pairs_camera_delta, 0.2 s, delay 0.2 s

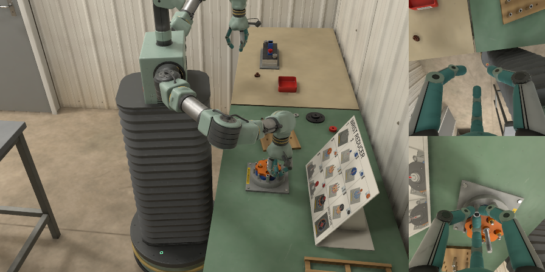R 285 142 1543, 4 81 58, -93 -19 32, 8, tips 0 -12 146, 11 5 146, -10 6 146. L 164 -431 1894, 4 81 59, 25 56 -79, 45, tips 0 31 147, 27 -15 147, -27 -15 147. Base. Camera 1965, -4 -81 -59

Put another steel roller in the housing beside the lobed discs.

R: position x=+0 y=+0 z=-1 rotation rx=+0.0 ry=-0.4 rz=-0.3 grip=+2 thumb thumb_x=+0 thumb_y=-1 thumb_z=+0 index index_x=+1 index_y=+1 index_z=+0 middle middle_x=-1 middle_y=+1 middle_z=+0 | L: position x=+0 y=+0 z=+0 grip=-1 thumb thumb_x=+0 thumb_y=+0 thumb_z=+0 index index_x=+0 index_y=+0 index_z=+0 middle middle_x=+0 middle_y=+1 middle_z=+0 | base forward=+0 left=+0 turn_left=+0.0
